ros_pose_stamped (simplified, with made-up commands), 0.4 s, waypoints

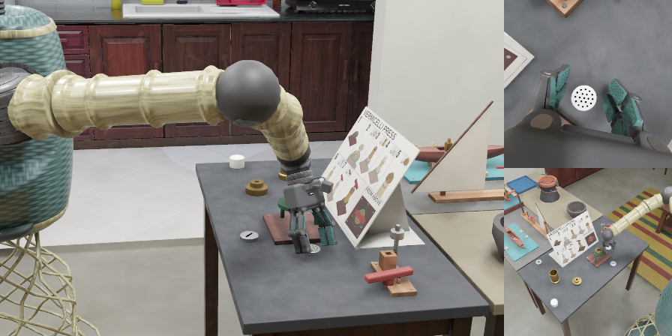R 724 -295 31, 13 -42 -90, -95 -30 0, 68. Camera 79 -1743 791, 30 89 -34, 95 -31 2
pose: {position: {x: 0.7243, y: -0.2945, z: 0.0314}, orientation: {x: 0.784, y: -0.577, z: 0.182, w: 0.135}}
gripper: {position: 0.0677}

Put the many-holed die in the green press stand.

pose: {position: {x: 0.7243, y: -0.2945, z: 0.0318}, orientation: {x: 0.783, y: -0.579, z: 0.183, w: 0.136}}
gripper: {position: 0.0061}
